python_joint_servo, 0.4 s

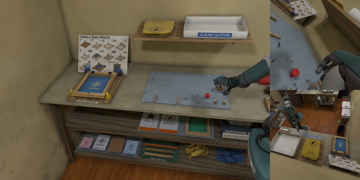R joints 60 -5 145 -15 -11, 284 -372 115, 6 -33 -94, 60 -74 30, 21, tips 16 22 106, 17 72 108, 6 44 74. Torso joints 505. Base. Camera 442 924 1004, 23 -79 -57, -97 -23 -7
arm.servo_j([1.047, -0.081, 2.533, -0.270, -0.184])
arm.gripper.move(0.021)
arm.move_thumb(0.016, 0.022, 0.106)
arm.move_index(0.017, 0.072, 0.108)
arm.move_middle(0.006, 0.044, 0.074)
torso.move(0.505)
base.move(0.000, 0.000, 0.000)

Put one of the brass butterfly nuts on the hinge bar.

arm.move_index(0.017, 0.072, 0.107)
base.move(-0.045, 0.000, -0.001)
